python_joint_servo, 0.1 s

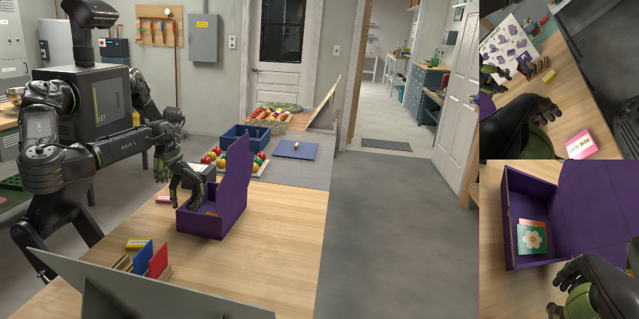R joints 64 49 -70 117 58 -79 20, 443 -177 131, -8 -29 -95, 74 62 -25, 25, tips 15 27 124, 21 67 126, 4 67 125, -12 67 122, -28 69 109. L joints 13 30 -34 142 53 -92 -15, 256 57 107, 0 0 -100, -19 98 0, 68, tips 15 -5 125, 21 -88 126, 4 -88 125, -12 -89 121, -27 -89 109. Torso joints 447. Base. Camera 853 -1035 617, -26 90 -34, 96 28 3
right.servo_j([1.126, 0.863, -1.229, 2.040, 1.021, -1.383, 0.344])
right.gripper.move(0.025)
right.move_thumb(0.015, 0.027, 0.124)
right.move_index(0.021, 0.067, 0.126)
right.move_middle(0.004, 0.067, 0.125)
right.move_ring(-0.012, 0.067, 0.122)
right.move_little(-0.028, 0.069, 0.109)
left.servo_j([0.230, 0.515, -0.594, 2.471, 0.919, -1.609, -0.254])
left.gripper.move(0.068)
left.move_thumb(0.015, -0.005, 0.125)
left.move_index(0.021, -0.088, 0.126)
left.move_middle(0.004, -0.088, 0.125)
left.move_ring(-0.012, -0.089, 0.121)
left.move_little(-0.027, -0.089, 0.109)
torso.move(0.447)
base.move(0.000, 0.000, 0.000)

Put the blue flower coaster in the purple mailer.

right.servo_j([1.045, 1.051, -1.174, 2.131, 0.962, -1.299, 0.478])
right.gripper.move(0.024)
right.move_thumb(0.015, 0.028, 0.124)
right.move_index(0.021, 0.066, 0.126)
right.move_middle(0.004, 0.066, 0.125)
right.move_ring(-0.012, 0.066, 0.122)
right.move_little(-0.028, 0.068, 0.109)
left.servo_j([0.231, 0.515, -0.595, 2.470, 0.918, -1.610, -0.253])
left.move_thumb(0.015, -0.004, 0.125)
left.move_index(0.021, -0.089, 0.126)
left.move_little(-0.027, -0.091, 0.108)
